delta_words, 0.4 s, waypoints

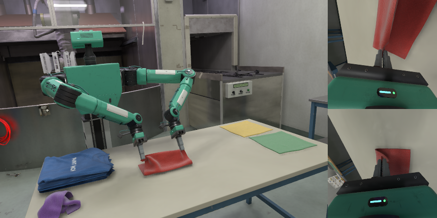R -150 510 1064, 21 83 -52, -31 56 77, 3. L 63 511 1145, 20 83 -52, -31 55 77, 4. Base. Camera 1383, -2 23 97, 100 7 0

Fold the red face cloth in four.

R left 10 down 30 away 30 tipnear 11 tipright 4 open 1 L left 15 down 25 away 30 tipnear 10 tipright 4 open 1 B500500500
